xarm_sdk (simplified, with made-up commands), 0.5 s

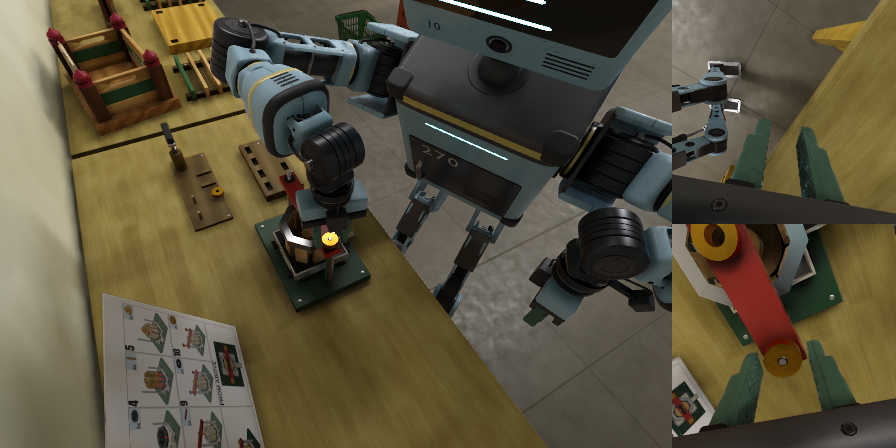R 449 -108 1005, 0 0 -100, -79 61 0, 40. L 341 257 982, 0 0 -100, 99 -11 0, 24. Base. Camera 774 129 1566, -50 -35 -79, -60 80 3
right.set_servo_cartesian([448.6, -108.3, 1004.5, 179.9, 0.2, -127.7])
right.set_gripper_position(309)
left.set_servo_cartesian([340.9, 257.0, 981.5, -179.9, 0.2, 83.7])
left.set_gripper_position(187)
base.move(0.0, 0.0, 0.0)

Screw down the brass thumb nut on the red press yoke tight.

right.set_servo_cartesian([448.8, -108.5, 1004.4, 180.1, 0.1, -67.9])
left.set_servo_cartesian([341.0, 256.9, 981.6, -179.9, 0.2, 83.7])
base.move(0.0, 0.1, 0.0)
